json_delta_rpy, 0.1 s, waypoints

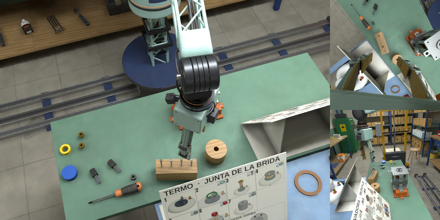R 1050 -163 272, 0 0 -100, -71 70 0, 99. Base. Camera 1534 -377 1286, -52 14 -85, 30 95 -3

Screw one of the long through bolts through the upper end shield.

{"arm": {"position": {"x": 0.1, "y": -0.3, "z": -3.7}, "rotation": {"roll": 0.0, "pitch": -0.1, "yaw": -0.4}, "grip": 0.46}, "base": {"forward": 0.0, "left": 0.6, "turn_left": 0.0}}
